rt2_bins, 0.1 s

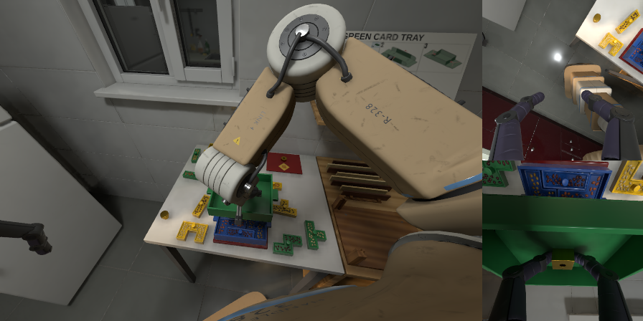R 391 -187 1016, 45 -28 -85, 54 84 1, 28, tips 0 -22 145, 0 22 146. L 340 266 1165, 0 0 -100, 0 -100 0, 59, tips 0 38 146, 0 -38 146. Base. Head -26 43. Camera 91 -35 1478, 66 -32 -68, -44 -90 0

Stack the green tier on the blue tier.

0 128 128 125 128 129 128 230 128 128 128 128 128 128 128 128 128 128 128 128 134 128 128 128 128 128 128 128 128 128 128 128
